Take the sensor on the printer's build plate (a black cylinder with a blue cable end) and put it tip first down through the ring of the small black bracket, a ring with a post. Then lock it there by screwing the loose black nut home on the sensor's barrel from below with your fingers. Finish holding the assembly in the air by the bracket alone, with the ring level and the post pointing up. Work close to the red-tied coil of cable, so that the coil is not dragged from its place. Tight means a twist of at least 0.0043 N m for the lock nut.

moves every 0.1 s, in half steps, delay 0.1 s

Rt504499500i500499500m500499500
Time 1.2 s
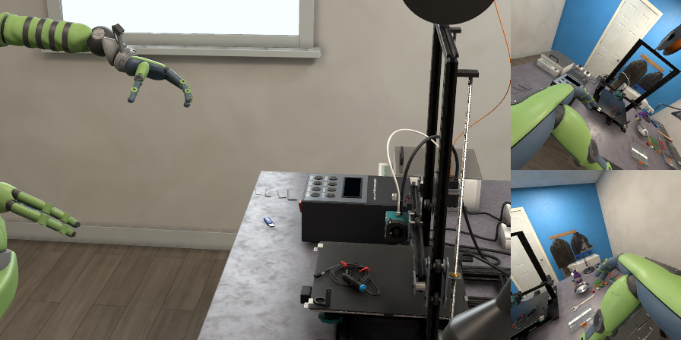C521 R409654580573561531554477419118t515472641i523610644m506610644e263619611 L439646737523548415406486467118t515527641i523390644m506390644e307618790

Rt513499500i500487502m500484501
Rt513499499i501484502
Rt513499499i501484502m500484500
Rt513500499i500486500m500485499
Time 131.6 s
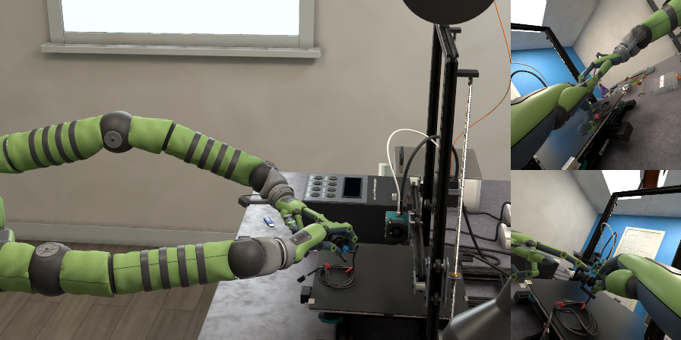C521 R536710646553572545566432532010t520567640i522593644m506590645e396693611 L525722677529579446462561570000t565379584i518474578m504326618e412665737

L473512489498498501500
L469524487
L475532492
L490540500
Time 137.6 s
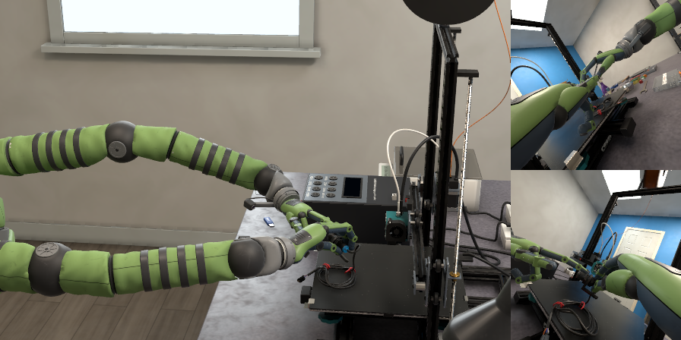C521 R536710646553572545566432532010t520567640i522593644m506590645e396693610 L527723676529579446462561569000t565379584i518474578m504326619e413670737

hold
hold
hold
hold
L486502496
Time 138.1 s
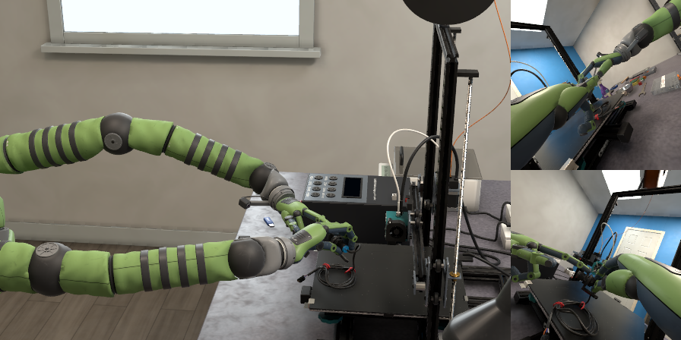C521 R536710646553572545566432532010t520567640i522593644m506590645e396693611 L525722676529579446462561569000t565379584i518474578m504326618e412666736

L475508492
L471520490
L474532493
L488538502
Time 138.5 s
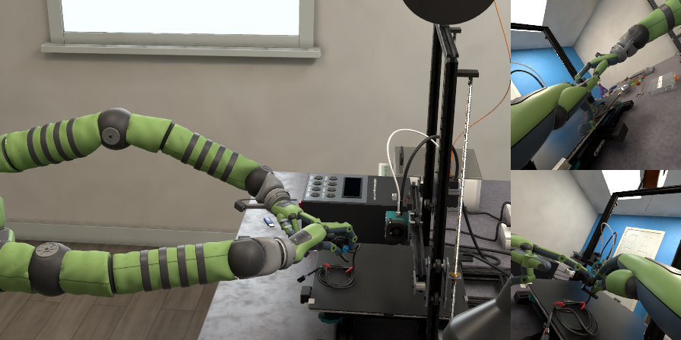C521 R536710646553572545566432532010t520567640i523593644m506590645e396693610 L522725674529579446462561569000t565379584i518474578m505326618e411663736

L503540510
L520532517
L531520521
L533500522
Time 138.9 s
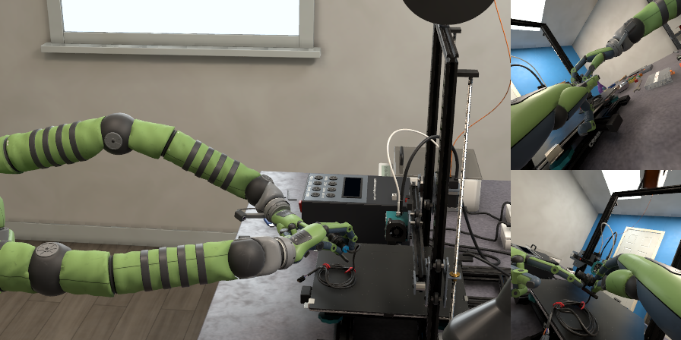C521 R536710646553572545566432532010t520567640i522593644m506590645e396693611 L524731676529579446462561569000t565379584i518474578m505327619e413669737

L532482517
L523466509
L513458503
L495456494
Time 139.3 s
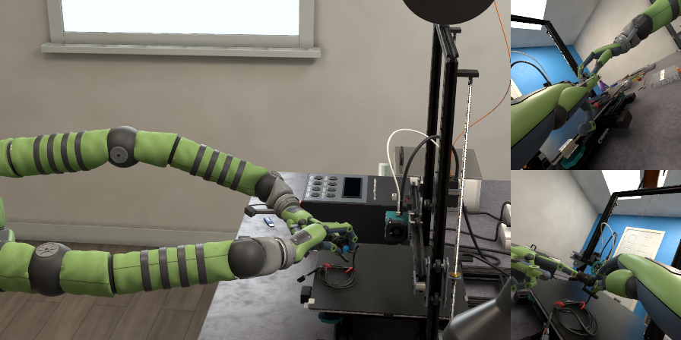C521 R536710646553572545566432532010t520567640i522593644m506590645e396693610 L529727678529579446462561569000t565379584i518474578m504327619e414676738

L483460486
L471470480
L463486481
L462504482
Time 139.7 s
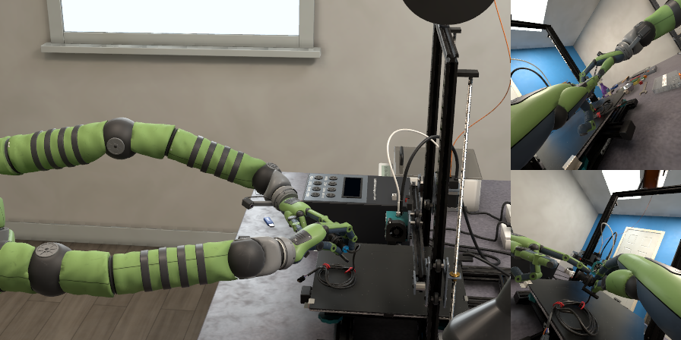C521 R536710646553572545566432532010t520567640i522593644m506590645e396693610 L525722675529579446462561569000t565379584i518474578m504326618e412667737

L464520485e491474489
L476532494
L488538502
L503538510
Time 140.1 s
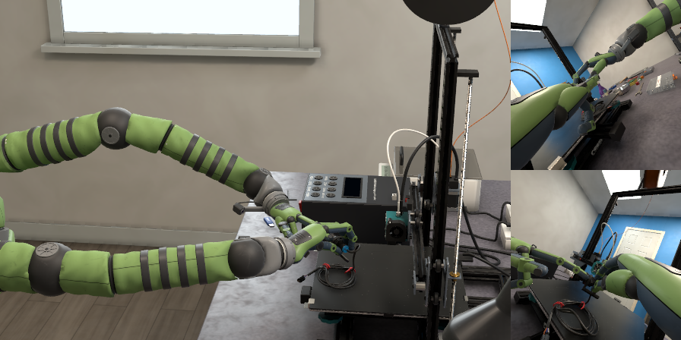C521 R536710646553572545566432532010t520567640i522593644m506590645e396693611 L521727674530579446462561569000t565379584i518474578m505326618e411663736

L517534517500500500500
L529518520
L536502522
L532482517
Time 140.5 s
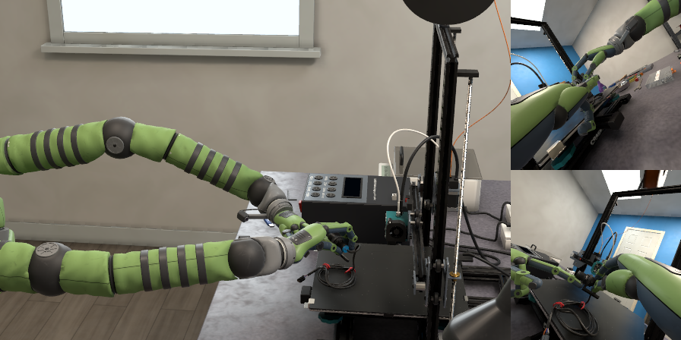C521 R536710646553572545566432532010t520567640i522593644m506590645e396693610 L526731677529579446462561569000t565379584i518474578m504327619e413672737

L525466511
L510456502
L496456493
L483462486
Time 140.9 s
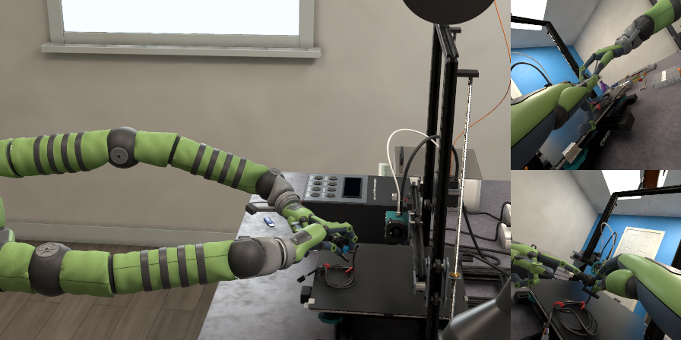C521 R536710646553572545566432532010t520567640i522593644m506590645e396693610 L529725678529579446462561569000t565379584i518474578m504327619e414675738

L472472482
L463488481
L461502481
L466520487
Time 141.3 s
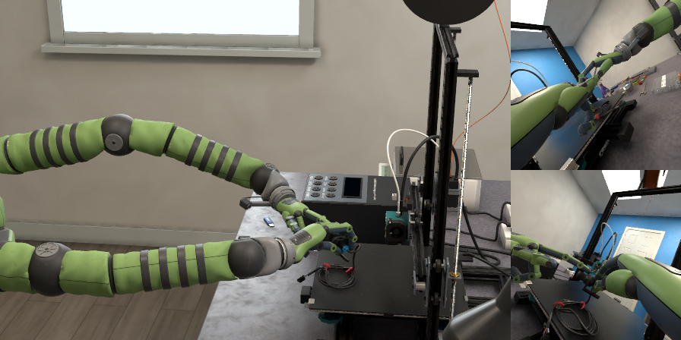C521 R536710646553572545566432532010t520567640i523593644m506590645e396693610 L523723674530579446462562569000t565379584i518474578m504326618e412665737

L476530494
L490538503e505520493
L502538509
L517532517
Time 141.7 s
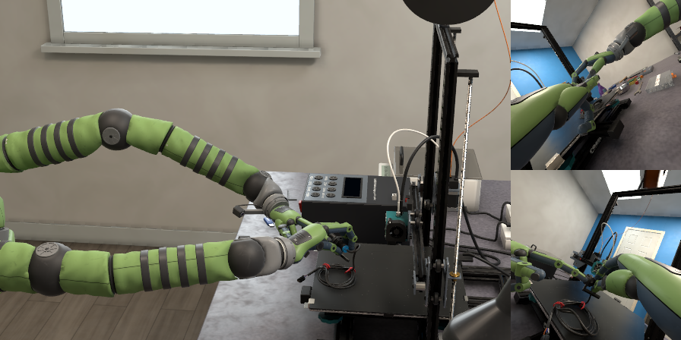C521 R536710646553572545566432532010t520567640i522593644m506590645e396693611 L522729675530579446462561569000t565379584i518474578m506326618e411665736

L529520520
L535500520
L532482517
L523466509
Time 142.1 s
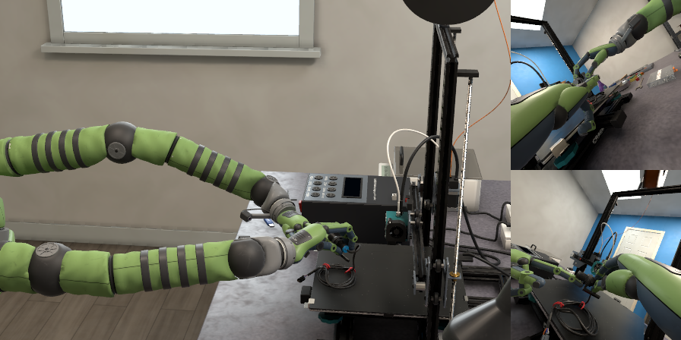C521 R536710646553572545566432532010t520567640i522593644m506590645e396693610 L528730678529579446462561569000t565379584i518474578m504327619e414675737

L511458504
L495456494
L483460488
L472472482
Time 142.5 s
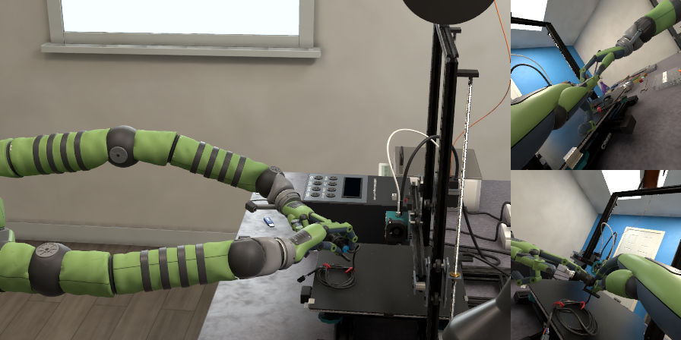C521 R536710646553572545566432532010t520567640i522593644m506590645e396693610 L528724677529579446462561569000t565379584i518474578m504327619e414673737

L463486481
L461504481
L466520487
L476532494
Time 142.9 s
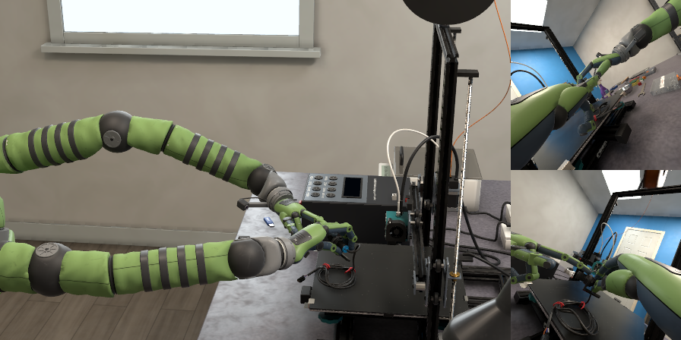C521 R536710646553572545566432532010t519567640i523593644m506590645e396693611 L523724674530579446462562569000t565379584i518474578m504326618e411664736

L488538502
L503538510
L517534517
L529518520
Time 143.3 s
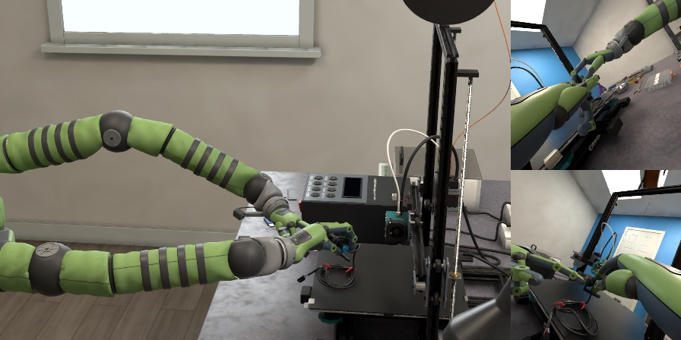C521 R536710646553572545566432532010t520567640i522593644m506590645e396693611 L523731675529579446462561569000t565379584i518474578m507326618e412667737

L536502525
L532480517
L523466512
L511456501
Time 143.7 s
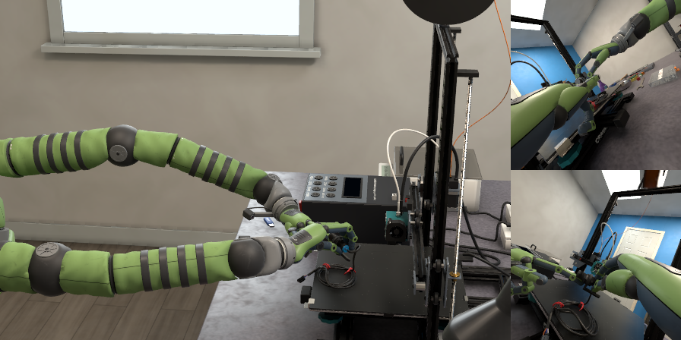C521 R536710646553572545566432532009t520567640i522593644m505590645e396693610 L529728678529579446462561569000t565379584i518474578m504327619e414676738

L498456494
L483462486
L472470482
L474482488e489460486
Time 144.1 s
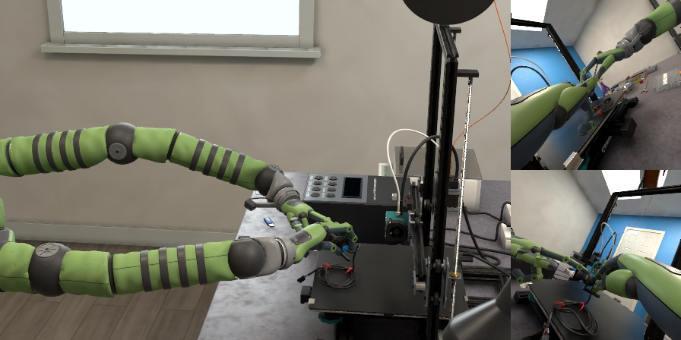C521 R536710646553572545566432532009t520567640i523593644m506590645e396693610 L527723676530579446462561569000t565379584i518474578m503326619e413670737

hold
hold
hold
hold
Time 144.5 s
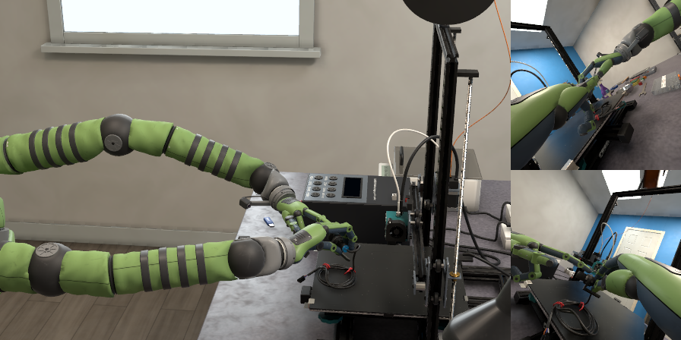C521 R536710646553572545566432532009t520567640i523593644m506590645e396693611 L525722675529579446462561569000t565379584i518474578m504326618e412667736

L485502494
L474510488
L470520486
L474528490
L487536500
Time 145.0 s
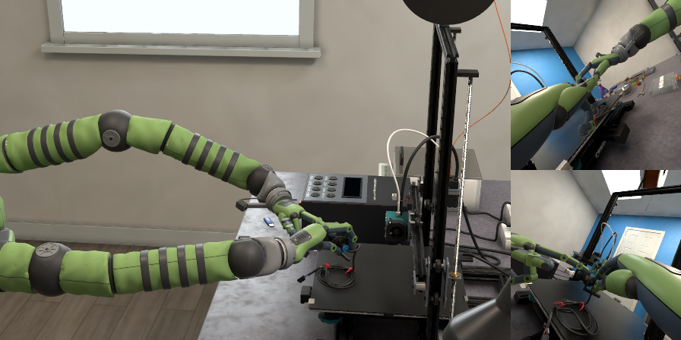C521 R536710646553572545566432532009t520567640i523593644m506590645e396693610 L522725673530579446462561569000t565379584i518474578m504326618e411663735

L499536508
L513534515
L524524519
L529508520
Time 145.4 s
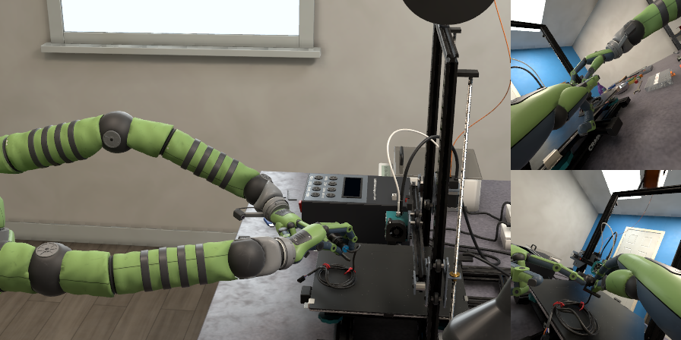C521 R536710646553572545566432532009t520567640i522593644m506590645e396693611 L523731675529579446462561569000t565379584i518474578m506326619e412668736

L532490520
L527476514
L519466507
R494498502 L507458499
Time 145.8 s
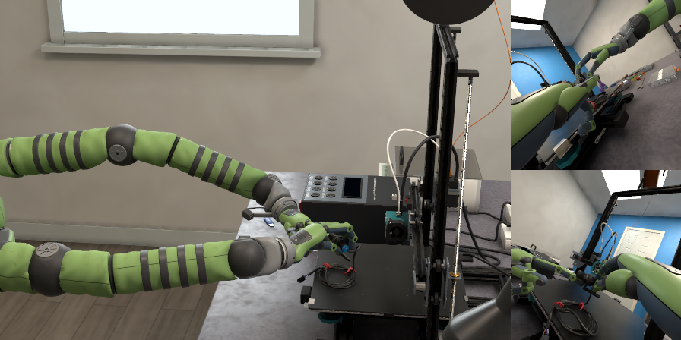C521 R536710646553572545566431531009t520567640i522593644m505590645e396693610 L528729678529579446462561569000t565379584i518474578m504327620e414676738

L494458492
L480464485
L472472485
L474474493
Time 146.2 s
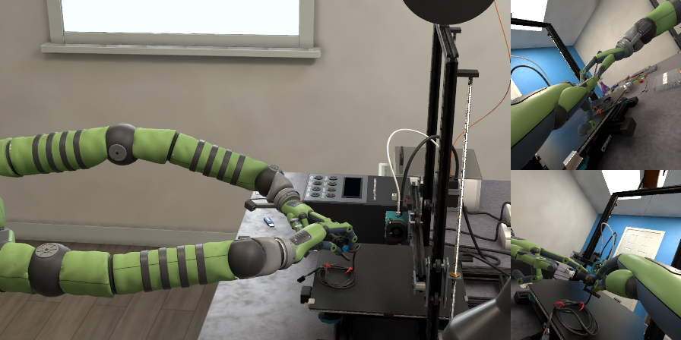C521 R536710646553572545566431532009t520567640i523593644m506590645e396693610 L528723676529579446462561569000t565379584i518474578m503326619e413670737

L478470502499500498500
L488464510491500495500
L492462509481498490500
L494464502470498486500e501494523
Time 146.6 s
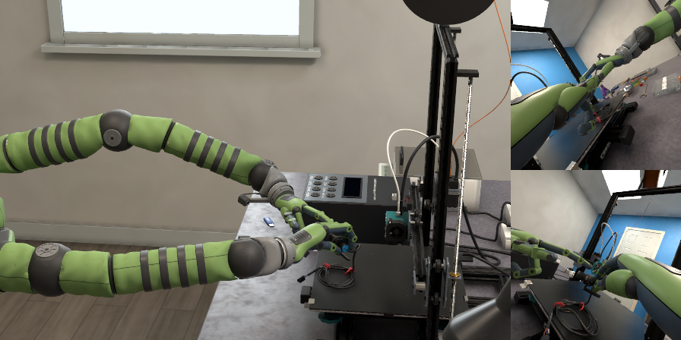C521 R536710646553572545566432532009t520567640i523593644m506590645e396693610 L525718676532576443463565566000t565379584i518474578m504326618e411663739

L497466497463496484500
R491498502503498500500 L499466493460496483500
R488498502504496499500 L501466492459494482500
R485496504507494499500 L501466494459494482500
